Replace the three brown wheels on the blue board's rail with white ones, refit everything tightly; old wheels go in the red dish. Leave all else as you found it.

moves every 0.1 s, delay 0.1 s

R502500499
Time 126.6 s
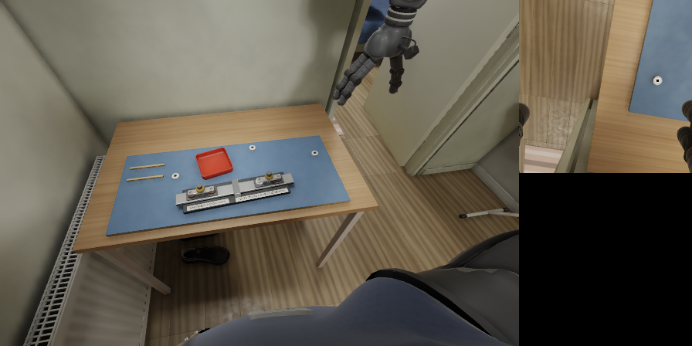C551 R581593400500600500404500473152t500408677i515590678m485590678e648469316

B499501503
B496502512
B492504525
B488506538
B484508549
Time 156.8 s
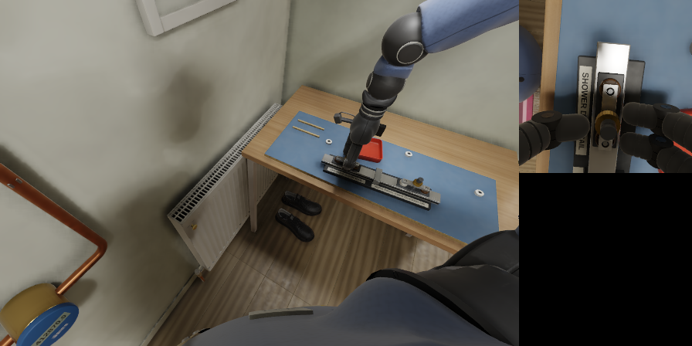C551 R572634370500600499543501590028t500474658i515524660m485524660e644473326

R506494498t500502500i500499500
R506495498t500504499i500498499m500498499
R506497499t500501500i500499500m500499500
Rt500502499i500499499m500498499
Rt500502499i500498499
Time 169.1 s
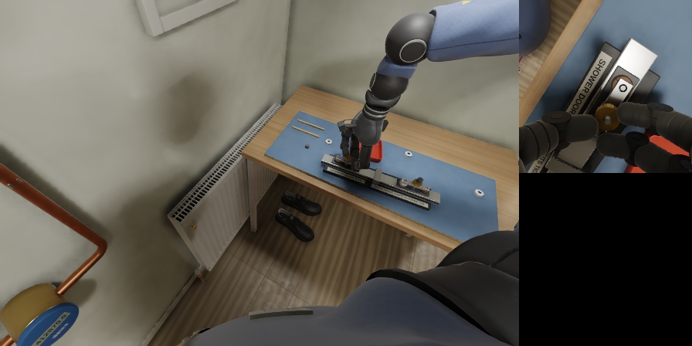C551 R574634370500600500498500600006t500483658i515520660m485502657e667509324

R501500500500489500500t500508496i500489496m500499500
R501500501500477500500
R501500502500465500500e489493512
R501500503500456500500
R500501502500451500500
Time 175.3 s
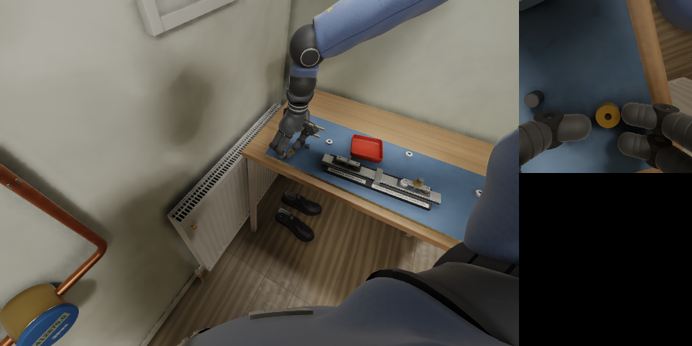C551 R529643390500600500421500438025t500475658i515524660m485523660e616493361

R517463492500495500500t500499500i500500501m500500501e512485485
R528463486500492500500t500503499i500498499m500498499
R543471480500489500500t500500501i500500501m500501501
R553481477500486500500
R559492474499484500500
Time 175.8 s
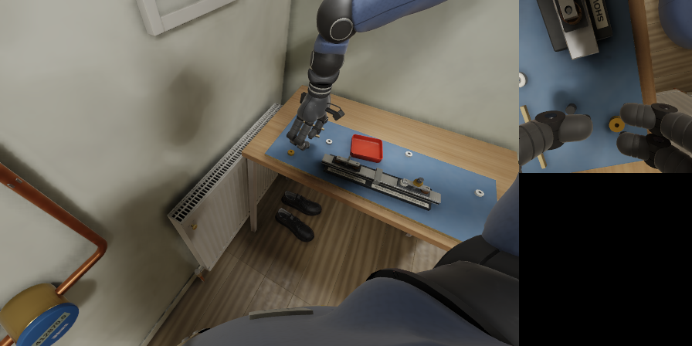C551 R545626383499600501432500426024t500476658i515523660m485522660e637486344

R560498473499483499500e544513469
R554501475499485499500e538518473
R547501479500487499500
R534501485500491498500
R522501490500495498500
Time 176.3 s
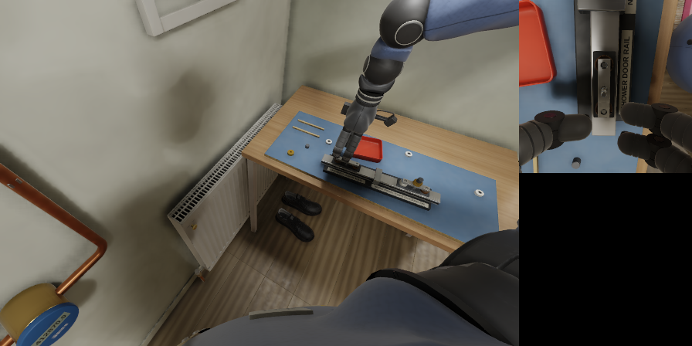C551 R570626371499600500454500411024t500476659i515523660m485523660e662496324

R511501495
hold
hold
hold
R502508499500499500500
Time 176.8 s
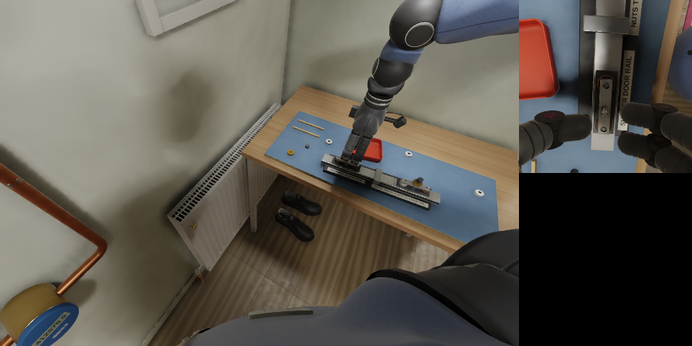C551 R572626370500600500454500411024t500476659i515523660m485523660e663497322

R502515499
R502521499
R501523499
R501521499500500500500
R502516499
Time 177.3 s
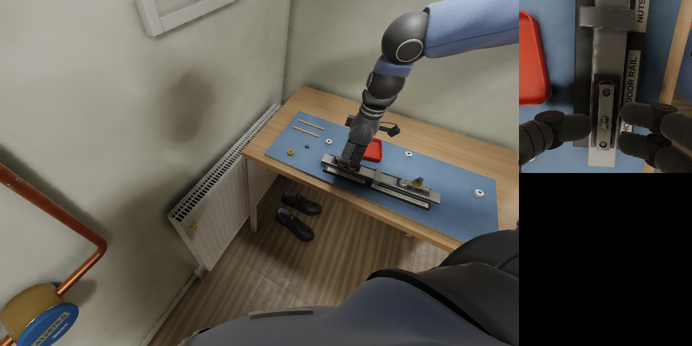C551 R572636370500600499455500411024t500476659i515523660m485523660e661500327

R502510499
R501505499
hold
hold
R502501499t500504500i500496500m500496500
Rt500505500i500495500m500495500
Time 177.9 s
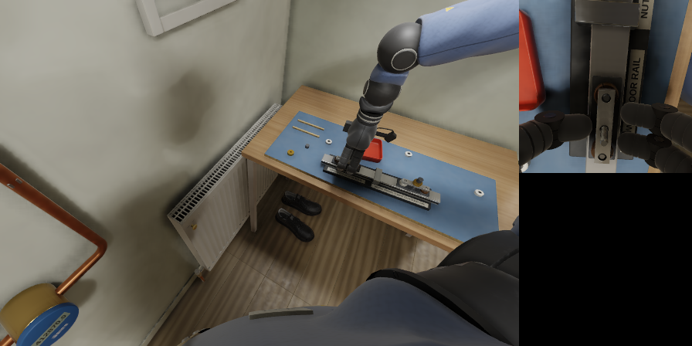C551 R572639370500600500455500411024t500476659i515523660m485523660e661501328

Ri500495500m500495500
Rt500503500i500495500m500495500
Rt500503500i500495500m500495500
Rt500503500i500495500m500495500
Rt500500499i500499499m500499499
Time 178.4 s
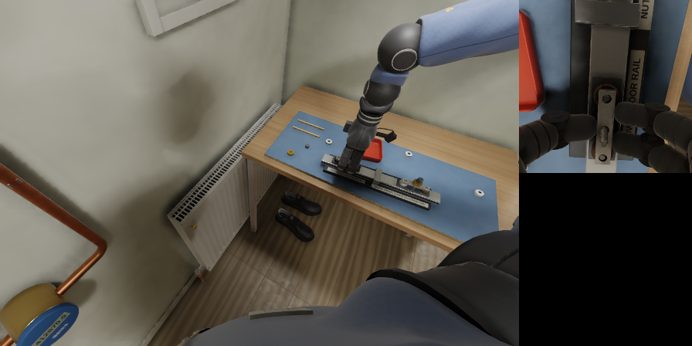C551 R572639370500600500455500411012t500481659i515516661m485515661e661501328

Rt500503497i500497498m500497498
Rt500507495i500495496m500495496
Rt500508495i500494496m500494496
Rt500508497i500493497m500493497
hold
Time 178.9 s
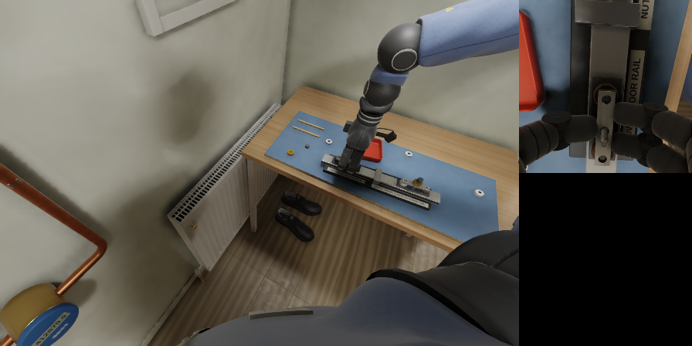C551 R572639370500600500455500411010t500483657i515515659m485515659e661501328

hold
R501499499m500493497
R501497499
R501494499
R502491499
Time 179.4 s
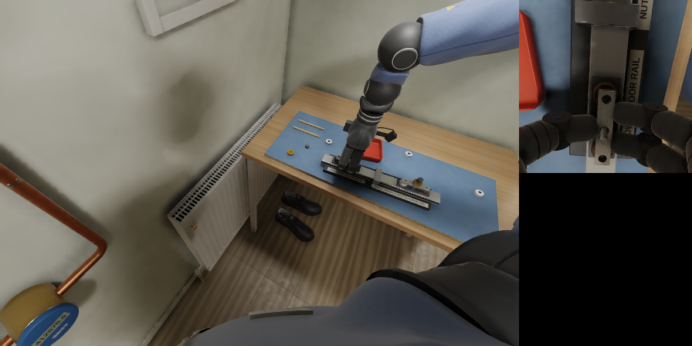C551 R572637370500600500455500411010t500483658i515515660m485515660e661500327

R502486500
R501481500e493491503
R500476501500501500500
R499475504500504500500
R495480513500510500500
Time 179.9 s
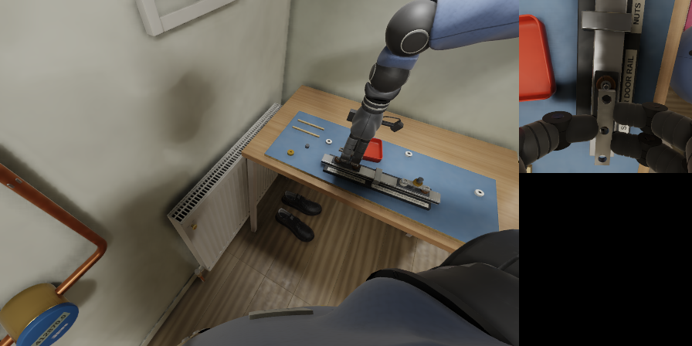C551 R572627371500600500453500412010t500483658i515515660m485515660e662497323

R489488523500518500500
R482495535499527500500
R477499544500534500500
R473501549500538500500e452492546
R472502551501540501500e452499546
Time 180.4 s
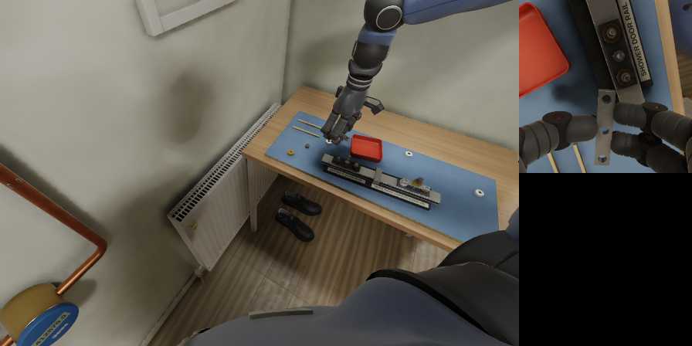C551 R560623393501600499412500452010t500483658i515515660m485515660e647489337

R472508552501540501500e451504546
R472514553501541501500e449510547
R473523553501541500500e449519548
R473529552501540500500
R476530546501536501500
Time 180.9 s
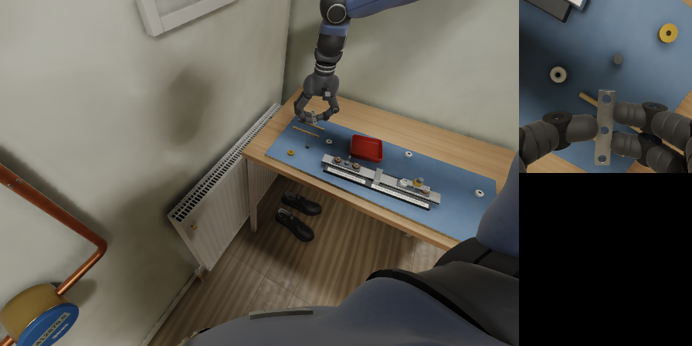C551 R544634421501600498403501524010t500483658i515515660m485515660e624495357

R480523538502530501500
R488513526502521500500
R492505515502513500500
R498501506
R500499501501502501500
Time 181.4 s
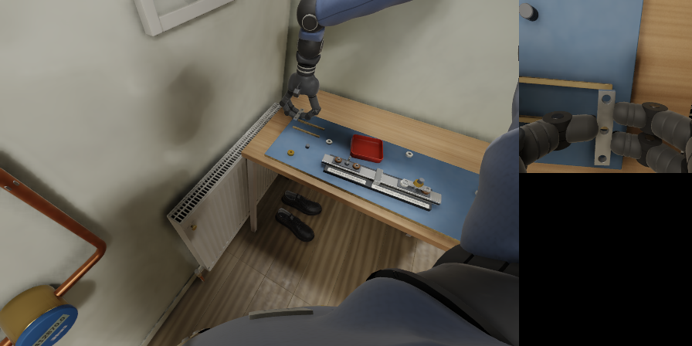C551 R539639431500600499414501550010t500483658i515515660m485515660e614500365

R501500499501500501500
hold
hold
hold
hold
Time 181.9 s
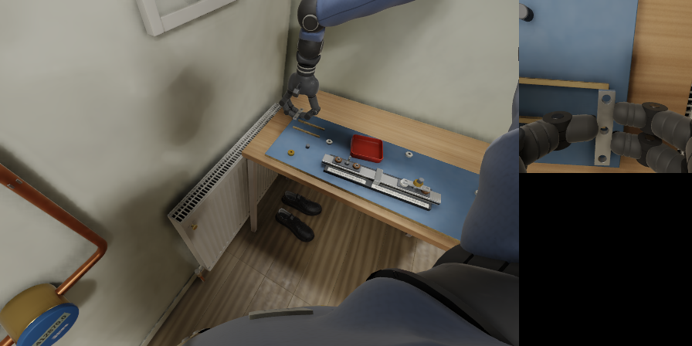C551 R539639431500600500414500550010t500483658i515515660m485515660e615501365

hold
R502500499
hold
hold
hold
R501502498
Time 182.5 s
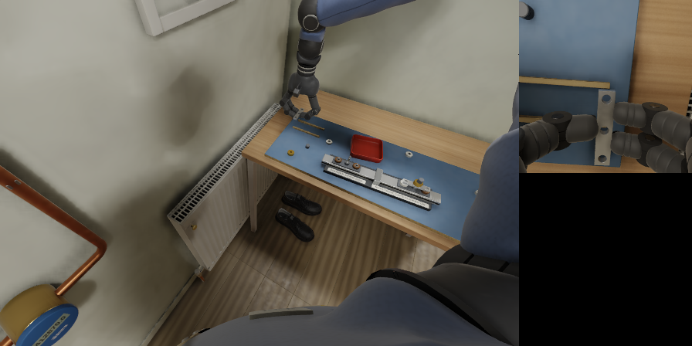C551 R539639431500600500414500550010t500483658i515515660m485515660e615501365

R501505497
R502508495500501500500
R502511494
R502513496
R501514498
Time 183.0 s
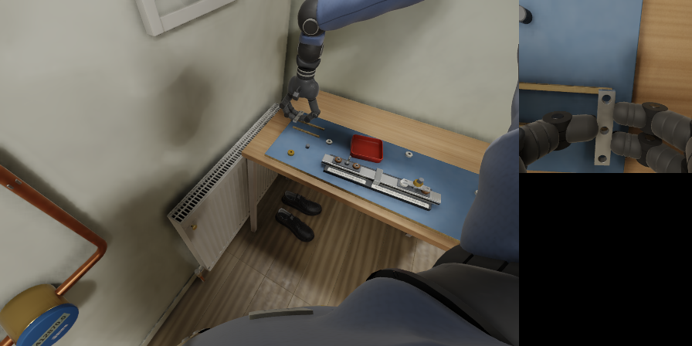C551 R539643429500600500414500551010t500483658i515515660m485515660e616503366

R501512499
R501510499
R501507499
R501504499t500505497i500494497m500495497
Rt500502499i500498499m500498499
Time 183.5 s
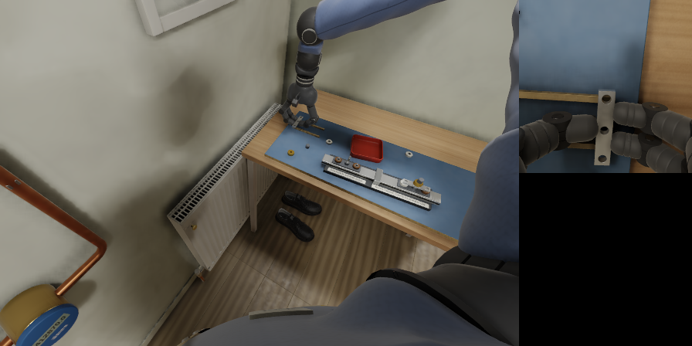C551 R539648429500600500414500551010t500482658i515515660m485515660e615505367

Rt500499500i500501500m500501500
Rt500498500i500502500m500502500
Rt500497500i500503500m500503500
Rt500496500i500504500m500504500
Rt500495500i500506500m500506500
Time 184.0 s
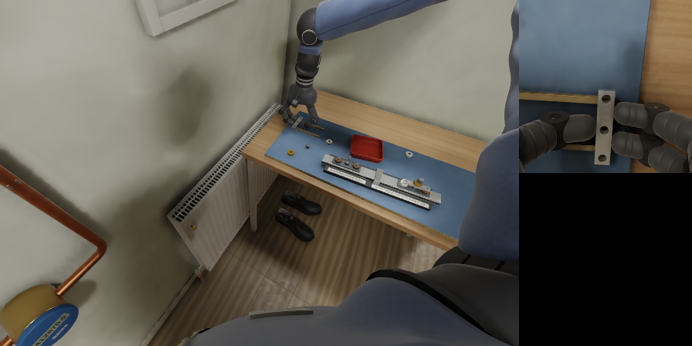C551 R539648429500600500414500551015t500479658i515517660m485517660e615505367

Rt500497500
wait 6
R501500499
hold
hold
hold
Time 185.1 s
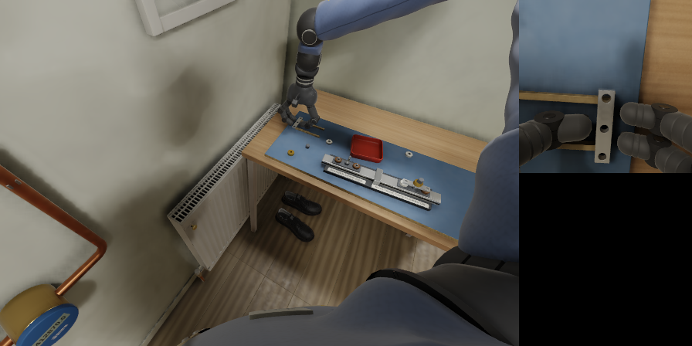C551 R539647429500600500414500551025t500476658i515523660m485523660e615505367

R501496499
R501490499e489502506
R502479498500499500500e491497503
R503470494500497500500e494490499
R508463484500492500500e500483492
R513463473500485500500e507481487
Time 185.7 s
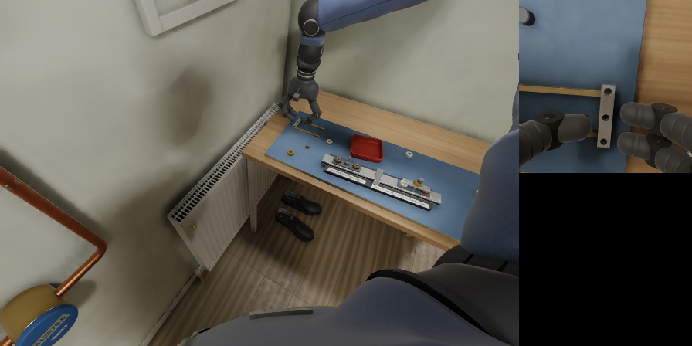C551 R539637427500600500412500548025t500476658i515523660m485523660e619499361

R520471461500478500500e516482482
R526480451499472500500e522485479
R529491446499468499500e525493479
R529498444499467499500e526498480
R530502443499466499500e526502480
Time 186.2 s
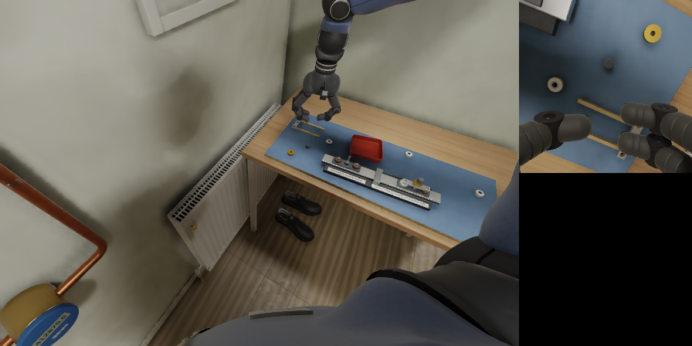C551 R551625405500600501400500503025t500476658i515523660m485523660e638492346

R530502444499467500500
R526501449499470500500
R522500456499475499500
R516501468499482499500
R511502481498489499500
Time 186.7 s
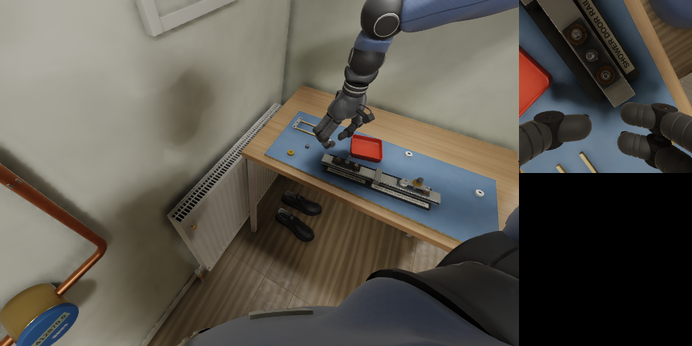C551 R563625378500600501414500449025t500476658i515523660m485523660e655494331

R506502492498495500500
R503501497
hold
hold
R501508499
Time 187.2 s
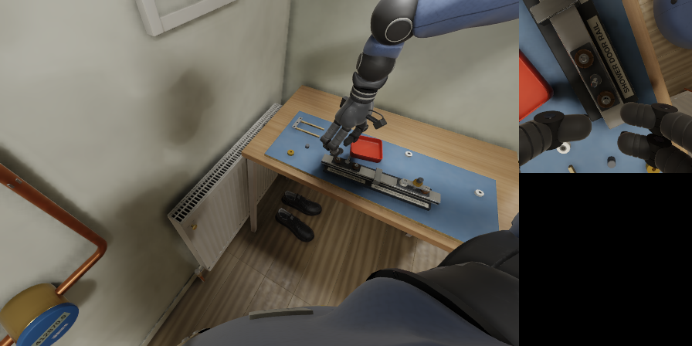C551 R565626375500600499416499446025t500476658i515523660m485523660e656495330

R501516499
R501522499501500499500
R502524499e487509521
R502521499e489510519
R502517499500500501500e489507516
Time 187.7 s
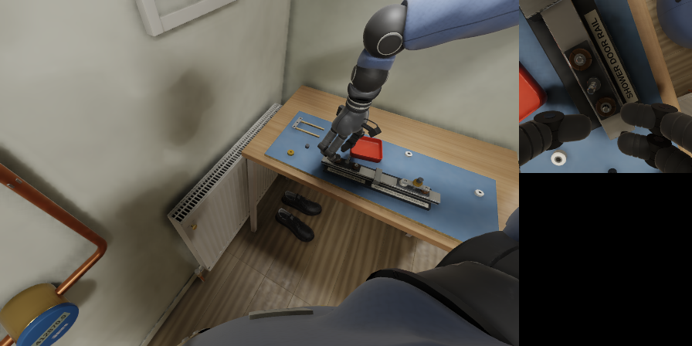C551 R565636375501600500416501446025t500476658i515523660m485523660e655499335

R501511499
R501506499
hold
hold
Rt500505500i500496500m500496500
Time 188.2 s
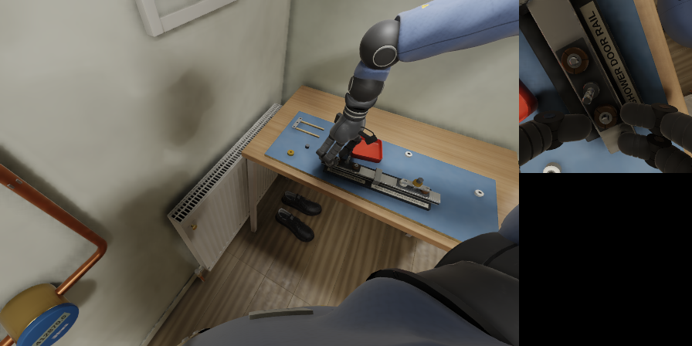C551 R565639375500600500416500446025t500476658i515523660m485523660e654500336

Rt500506500i500495500m500495500
Ri500495500m500495500
Rt500503500i500495500m500495500
Rt500498500i500500499m500495500
Ri500501500m500495500
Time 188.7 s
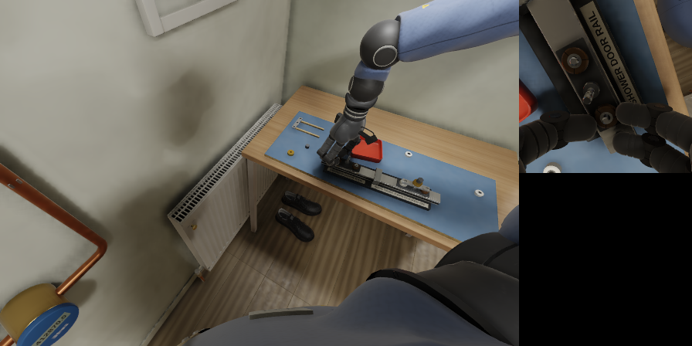C551 R565639375500600500416500446014t500480659i515518660m485516660e654500336

Rm500495500
Rm500495500
Rm500495500
Rt500501500i500499500m500498500
Rt500503499i500498499m500500499
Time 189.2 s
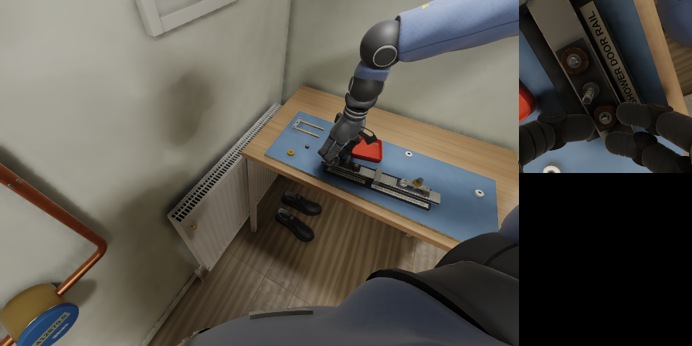C551 R565639375500600500416500446013t500479658i515519660m485509660e654500336

Rt500504500i500496500m500498500
Rt500506500i500495500
Rt500501500i500499500m500499500
Rt500502498i500498498m500499499
Rt500503497i500497497
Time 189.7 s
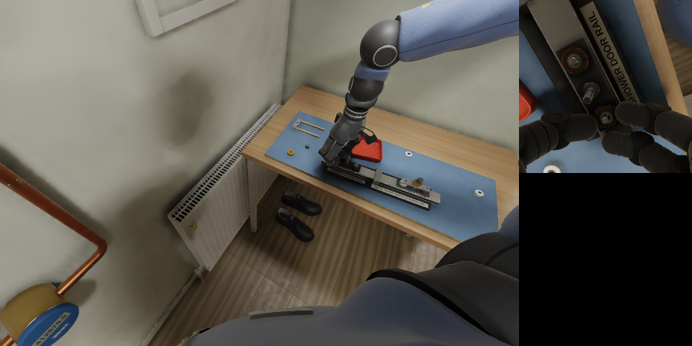C551 R565639375500600500416500446010t500481658i515518660m485507659e654500336

Rt500503498m500499499
Rt500505498i500495498m500498499
hold
hold
R501499499
